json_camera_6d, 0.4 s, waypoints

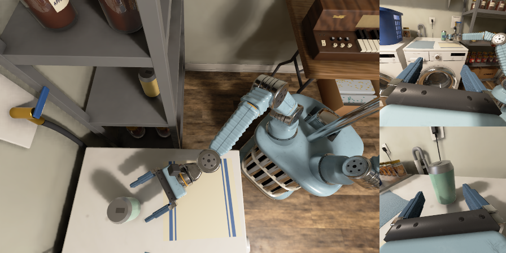R -138 216 538, -86 50 -8, -50 -81 32, 94. L 615 349 444, -99 -12 11, 16 -86 49, 94. Camera 645, 1 -37 -93
{"right": {"position": [-0.138, 0.216, 0.538], "rotation": [-0.095, -0.312, -0.945, -0.496, -0.809, 0.316], "gripper": 0.094}, "left": {"position": [0.615, 0.349, 0.444], "rotation": [-0.039, -0.498, -0.866, 0.157, -0.859, 0.487], "gripper": 0.094}}

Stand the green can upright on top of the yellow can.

{"right": {"position": [-0.201, 0.249, 0.534], "rotation": [-0.094, -0.320, -0.943, -0.497, -0.806, 0.323], "gripper": 0.094}, "left": {"position": [0.615, 0.349, 0.444], "rotation": [-0.038, -0.499, -0.866, 0.158, -0.859, 0.488], "gripper": 0.094}}
